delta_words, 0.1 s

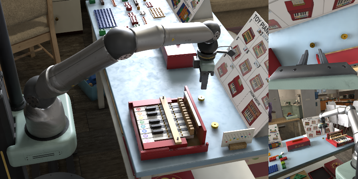R 253 970 1242, 0 100 0, 0 0 -100, 35. Base. Camera 1059, -1 63 78, 100 1 0

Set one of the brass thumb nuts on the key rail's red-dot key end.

R right 2 down 38 away 3 ccw 2 B500500500
